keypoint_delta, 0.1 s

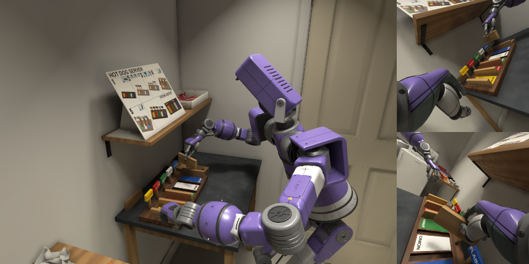R -61 616 1277, -24 94 -23, -67 -33 -66, 0, tips 19 60 115, 23 84 126, 5 41 64, -10 38 58. L -115 665 800, -20 94 29, 54 35 -77, 28, tips 14 -25 125, 21 -68 125, 4 -68 125, -13 -69 122. Base. Camera 792, -1 34 94, 100 2 0

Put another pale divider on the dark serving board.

R496504503509500496511501494t501507495i499493500m500500500r500500500 L500500500t500500500i500500500m500500500r500500500 B500500500
